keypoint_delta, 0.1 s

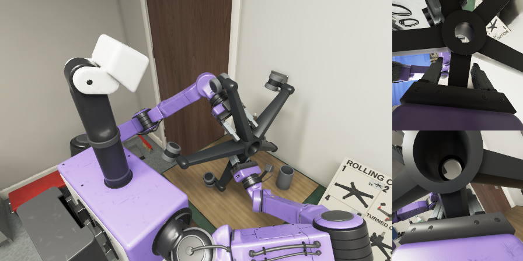R 125 604 657, -37 -39 85, 80 33 50, 41. L 149 491 617, 58 52 -63, 81 -31 49, 68. Base. Camera 904, -2 62 79, 100 3 0

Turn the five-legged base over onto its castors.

R498496501532511518468485478 L469485531500500501499500501 B500500500
